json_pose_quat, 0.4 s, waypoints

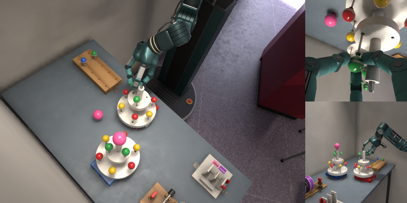R 504 71 210, 56 12 -82, -4 99 12, 21, tips 0 -19 152, 16 9 152, -17 10 152. Camera 872 328 913, -45 -20 -87, -64 75 15
{"arm": {"position": [0.504, 0.071, 0.210], "rotation": [0.293, -0.002, 0.954, 0.062], "gripper": 0.021, "thumb": [0.000, -0.019, 0.152], "index": [0.016, 0.009, 0.152], "middle": [-0.017, 0.010, 0.152]}}

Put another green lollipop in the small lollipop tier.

{"arm": {"position": [0.504, 0.071, 0.204], "rotation": [0.290, -0.001, 0.955, 0.063], "gripper": 0.007, "thumb": [0.000, -0.020, 0.152], "index": [0.015, 0.009, 0.152], "middle": [-0.016, 0.010, 0.152]}}
